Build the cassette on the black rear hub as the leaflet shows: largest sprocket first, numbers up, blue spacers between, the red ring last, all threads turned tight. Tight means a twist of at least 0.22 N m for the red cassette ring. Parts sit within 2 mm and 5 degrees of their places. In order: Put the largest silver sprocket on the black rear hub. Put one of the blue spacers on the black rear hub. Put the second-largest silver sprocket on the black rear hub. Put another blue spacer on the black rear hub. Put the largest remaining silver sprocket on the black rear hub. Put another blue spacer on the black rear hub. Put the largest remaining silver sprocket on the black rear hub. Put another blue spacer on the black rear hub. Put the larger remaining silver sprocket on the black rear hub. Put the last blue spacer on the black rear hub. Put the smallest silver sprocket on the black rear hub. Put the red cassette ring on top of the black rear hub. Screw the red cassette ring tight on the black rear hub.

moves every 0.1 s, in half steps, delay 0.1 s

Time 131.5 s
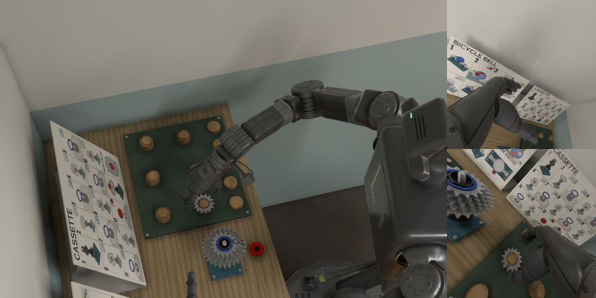C558 R489905463499600499412499453069t515504625i524589626m506589625r490541566l479539559e566875524 L474818362465534587579461547096t515512623i521394624m504394625r487393622l472396602e553860315

hold
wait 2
R501516496
R501530496
R501542496
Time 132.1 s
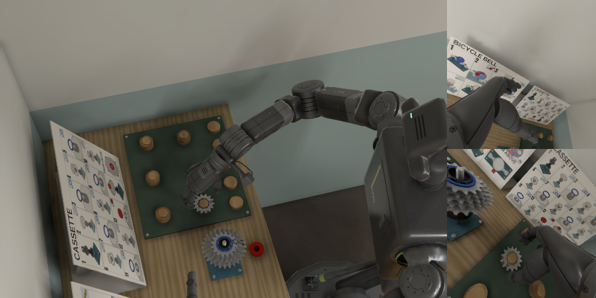C558 R489907463499600499412499453069t515504625i524589626m506589625r490541566l479539559e566875524 L474818362465534587579461547096t515512623i521394624m504394625r487393622l472396602e553860315

R503540496
R503534496
R503526496
R501514496
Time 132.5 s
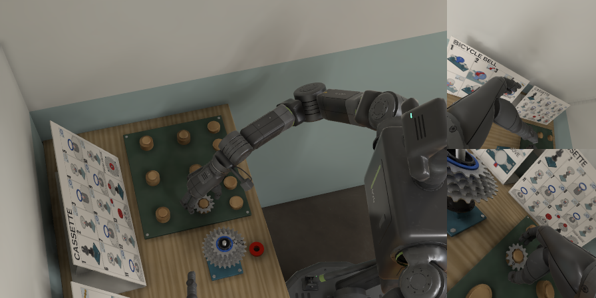C558 R489914463499600499412499453069t515504625i524589626m506589625r490541566l479539559e568878523 L474818362465534587579461547096t515512623i521394624m504394625r487393622l472396602e553860315

hold
hold
Rt500501500i500498500m500497500
Rt500507500i500492500m500495500
Rt500510500i500491500m500495500
